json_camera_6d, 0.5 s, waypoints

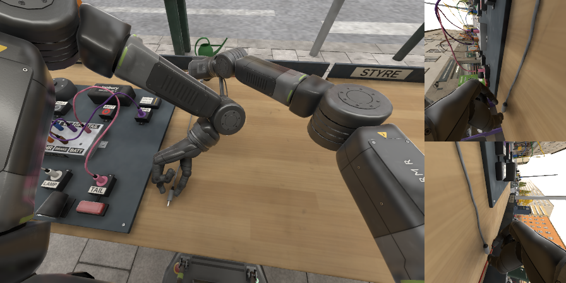R -44 -256 656, 3 -23 97, -100 -6 1, 10, tips 14 30 124, 15 65 126, 6 44 74, -10 40 66, -22 39 59. L -103 116 398, -14 98 13, 98 15 -8, 10, tips 15 -29 124, 15 -64 125, 6 -44 74, -10 -40 66, -21 -39 59. Base. Camera 420, -2 -57 -82
{"right": {"position": [-0.044, -0.256, 0.656], "rotation": [-0.051, 0.973, 0.227, -0.998, -0.056, 0.013], "gripper": 0.010, "thumb": [0.014, 0.030, 0.124], "index": [0.015, 0.065, 0.126], "middle": [0.006, 0.044, 0.074], "ring": [-0.010, 0.040, 0.066], "little": [-0.022, 0.039, 0.059]}, "left": {"position": [-0.103, 0.116, 0.398], "rotation": [0.100, -0.118, 0.988, 0.985, 0.155, -0.081], "gripper": 0.010, "thumb": [0.015, -0.029, 0.124], "index": [0.015, -0.064, 0.125], "middle": [0.006, -0.044, 0.074], "ring": [-0.010, -0.040, 0.066], "little": [-0.021, -0.039, 0.059]}, "base": [0.000, 0.000, 0.000]}

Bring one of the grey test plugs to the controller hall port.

{"right": {"position": [-0.044, -0.245, 0.673], "rotation": [-0.047, 0.972, 0.231, -0.999, -0.051, 0.010], "gripper": 0.010, "thumb": [0.014, 0.030, 0.124], "index": [0.016, 0.064, 0.126], "middle": [0.006, 0.044, 0.074], "ring": [-0.010, 0.040, 0.066], "little": [-0.021, 0.039, 0.059]}, "left": {"position": [-0.103, 0.128, 0.415], "rotation": [0.106, -0.120, 0.987, 0.983, 0.162, -0.086], "gripper": 0.010, "thumb": [0.015, -0.029, 0.124], "index": [0.015, -0.064, 0.125], "middle": [0.007, -0.043, 0.074], "ring": [-0.010, -0.040, 0.066], "little": [-0.021, -0.039, 0.059]}, "base": [0.000, 0.000, 0.000]}
